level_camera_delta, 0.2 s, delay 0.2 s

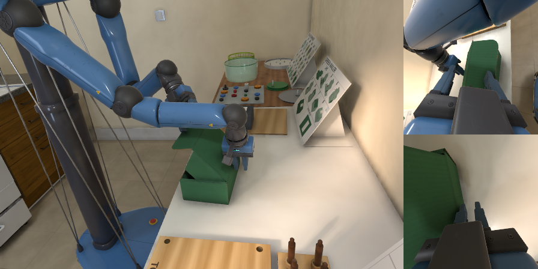R 73 546 782, 8 95 29, 96 0 -27, 21. L -81 394 838, 33 64 -69, -76 62 21, 70. Base. Camera 1426, -5 47 88, 99 11 0

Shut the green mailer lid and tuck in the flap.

R496500502500500500500 L490540503499500493501 B500500500
